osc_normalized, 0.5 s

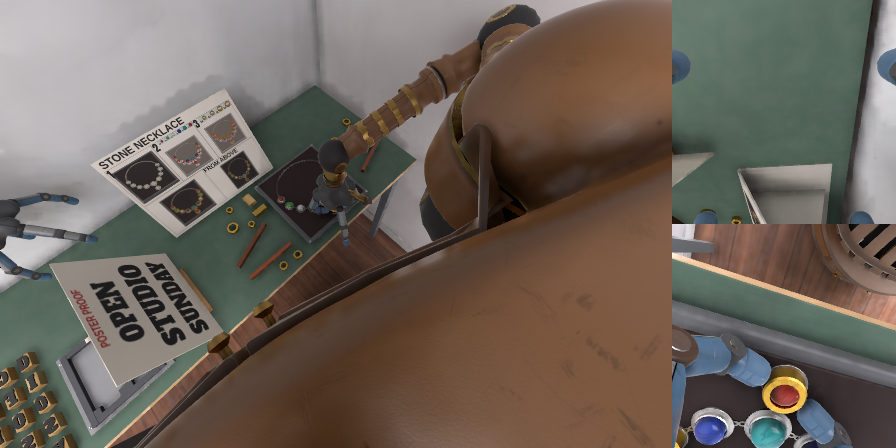R 400 -276 27, 0 1 -100, 35 94 1, 36, tips 0 -27 163, 134 0 167, 1 28 163, -135 0 167. L 737 418 168, 2 -20 -98, 68 72 -13, 190, tips 0 105 179, 105 0 179, 0 -105 179, -105 0 179. Base. Camera 83 -36 811, 31 -25 -92, -61 -79 0

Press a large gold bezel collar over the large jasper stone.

[-0.003, 0.004, 0.093, -0.012, -0.003, -0.001, 0.62, 0.000, -0.006, 0.000, 0.058, 0.000, -0.037, 0.000, 0.000, 0.000, -0.071, 0.000, -0.052, 0.000, 0.000, 0.000, 0.000, 0.000, 0.000, -0.95, 0.000, 0.000, 0.000, 0.000, 0.000, 0.000, 0.000, 0.000, 0.000, 0.000, 0.000, 0.000, 0.000, 0.000, 0.000]
